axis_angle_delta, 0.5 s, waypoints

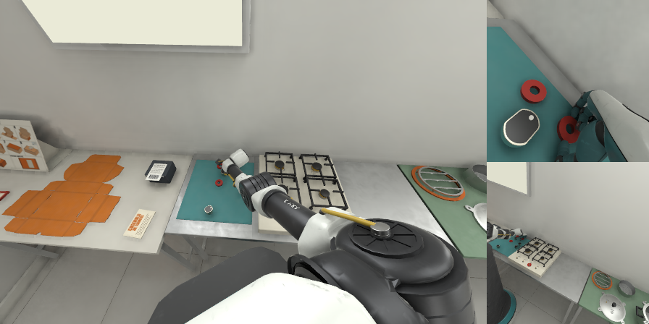R 641 -260 1, 1 -1 -100, 97 -26 1, 25, tips 16 19 107, 16 75 107, 6 44 74, -10 40 66, -21 39 59. Base. Head -26 49. Camera 63 -37 760, 59 -29 -75, -44 -90 0

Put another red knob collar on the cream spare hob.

position: -0.1 0.0 -0.2; rotation: -0.01 0.98 0.20 0.1; gripper: 0.7; thumb: 0.1 0.7 -0.2; index: 0.2 -0.8 -0.2; middle: 0.0 0.0 -0.3; ring: 0.0 0.0 -0.3; little: 0.0 0.0 -0.3
base: 0.0 0.0 0.0
